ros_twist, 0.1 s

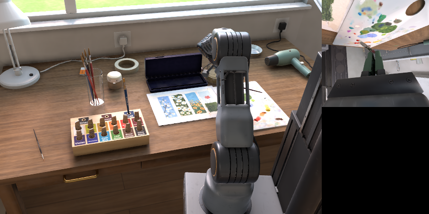R -34 -480 96, -67 23 -71, -33 -94 1, 5. Base. Camera 256 614 794, 1 -79 -61, -100 -3 3

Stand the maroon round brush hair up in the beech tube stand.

twist: {linear: {x: 0.071, y: 0.083, z: 0.082}, angular: {x: -0.07, y: -0.06, z: -1.14}}
gripper: {position: 0.000}
cmd_vel: {linear: {x: 0.000, y: 0.000}, angular: {z: 0.00}}
